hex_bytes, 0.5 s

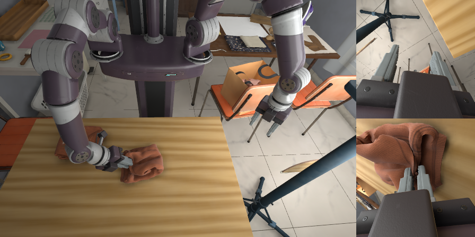R -154 714 328, 53 83 20, -78 56 -28, 12. L 359 539 414, 1 100 -1, -76 1 66, 60. Base. Camera 1528, 6 78 63, 100 -8 0

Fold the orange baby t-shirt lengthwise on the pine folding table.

80E7CD7B6798802801A2A8008008008008008005D9800800800
